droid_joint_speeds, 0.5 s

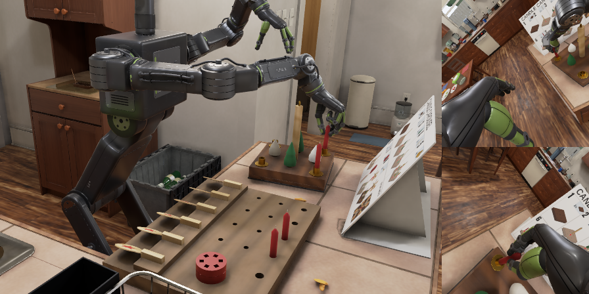R joints 90 -5 -87 57 62 -68 46, 604 120 119, -1 -5 -100, 94 34 -2, 5, tips 15 35 124, 24 53 125, 6 56 125, -11 43 56, -22 42 51. L joints 120 83 -71 125 96 -101 42, 340 341 321, 0 0 -100, -100 0 0, 96, tips 15 12 123, 21 -106 124, 4 -106 125, -13 -107 122, -28 -104 102. Torso joints 459. Base. Camera 813 -1186 563, -37 85 -37, 91 41 3

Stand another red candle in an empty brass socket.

[-0.01, 0.00, -0.01, 0.01, 0.00, 0.01, 0.01, 1.00, -0.001, -0.006, 0.003, 0.000, 0.002, 0.001, 0.000, 0.004, 0.002, 0.000, 0.000, 0.000, 0.000, 0.000, 0.000, 0.00, 0.00, 0.00, 0.00, 0.00, 0.00, 0.00, 0.00, 0.000, 0.000, 0.000, 0.000, 0.000, 0.000, 0.000, 0.000, 0.000, 0.000, 0.000, 0.000, 0.000, 0.000, 0.000, 0.000, 0.000, 0.000, 0.000]
